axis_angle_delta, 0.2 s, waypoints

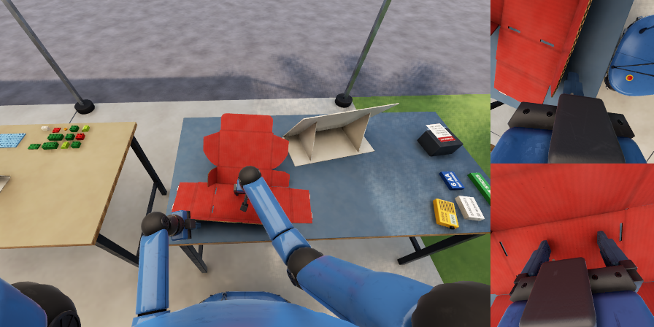R 554 -18 798, 26 -1 -97, -5 -100 0, 93. L 403 187 812, 31 -33 -89, -95 -13 -28, 0. Base. Head 0 54. Camera 101 0 1634, 59 0 -81, 0 -100 0

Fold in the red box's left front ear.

right position: -0.2 -0.2 -1.2; rotation: -0.44 0.57 0.70 0.8; gripper: 9.4
left position: 0.2 0.3 -0.2; rotation: -0.65 0.74 -0.14 1.3
base: 0.0 0.0 0.0
head: 0.1 0.0
